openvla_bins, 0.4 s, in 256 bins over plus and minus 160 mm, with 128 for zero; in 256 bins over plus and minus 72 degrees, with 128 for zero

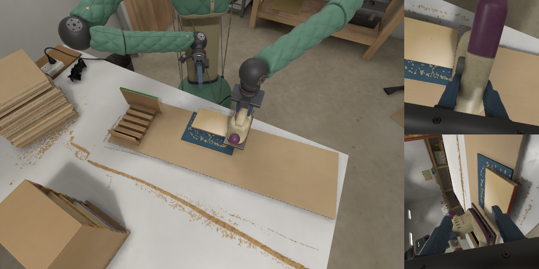R -7 -238 956, 6 99 -13, 1 12 99, 65. L 167 -93 828, 3 49 87, 93 30 -20, 34. Base. Camera 1669, -3 -49 -87

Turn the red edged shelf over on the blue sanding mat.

143 120 137 130 134 139 181 159 140 120 128 128 128 57 128 128 128
